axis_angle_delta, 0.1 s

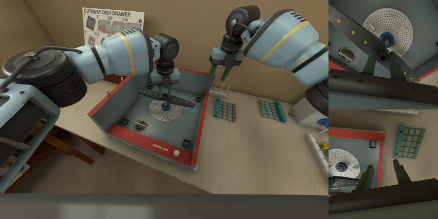R 638 -240 211, 1 1 -100, -5 -100 -1, 47. L 591 -1 149, -1 0 -100, 15 -99 -1, 30. Base. Camera 200 0 502, 65 0 -76, 0 -100 0

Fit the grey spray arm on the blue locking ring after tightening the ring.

right position: 0.7 -5.4 2.1; rotation: -0.04 0.00 1.00 11.5; gripper: 4.4
left position: 1.3 -0.6 -1.7; rotation: -0.23 -0.97 -0.05 0.4; gripper: 2.1
base: 0.0 0.0 0.0
